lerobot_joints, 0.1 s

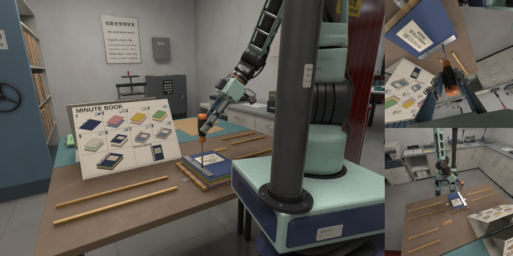R joints 30 4 31 138 49 51 -125, 332 173 214, -1 62 -78, -100 1 1, 31. Torso joints 404. Base. Camera -381 355 411, 95 -18 -27, -20 -98 -3
{"j1.pos": 30.4, "j2.pos": 4.2, "j3.pos": 31.1, "j4.pos": 137.6, "j5.pos": 49.5, "j6.pos": 51.0, "j7.pos": -125.0, "grip.pos": 23, "t1.pos": 403.8, "forward.pos": 0.0, "left.pos": 0.0, "turn_left.pos": 0.0}

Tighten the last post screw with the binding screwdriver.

{"j1.pos": 30.1, "j2.pos": 3.6, "j3.pos": 31.1, "j4.pos": 136.0, "j5.pos": 47.4, "j6.pos": 53.1, "j7.pos": -123.3, "grip.pos": 0, "t1.pos": 404.0, "forward.pos": 0.0, "left.pos": 0.0, "turn_left.pos": 0.0}
